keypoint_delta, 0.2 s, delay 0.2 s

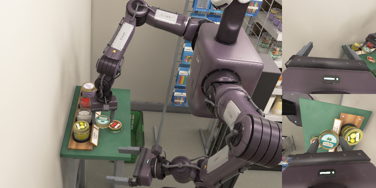R -68 900 979, 0 100 0, -96 0 -27, 68. L 7 750 619, -93 27 24, 24 -2 97, 110. Base. Camera 1003, 7 60 80, 99 -11 0

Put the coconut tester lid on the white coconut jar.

R428490561490500503512501497 L500500500 B500500500
